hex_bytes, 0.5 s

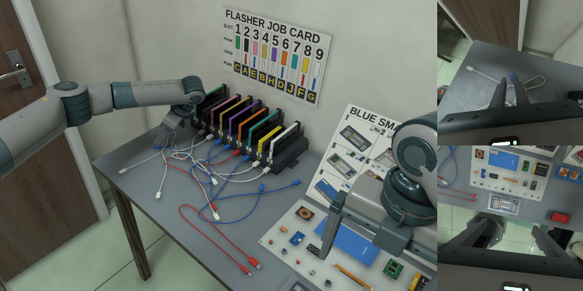R 222 469 249, 0 100 0, 77 0 -64, 128. L -217 703 886, -51 85 16, 30 -1 95, 21. Base. Camera 756, -1 64 77, 100 1 0

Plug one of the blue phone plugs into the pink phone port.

7FE80480080080080000082B833858843851769D67800800800
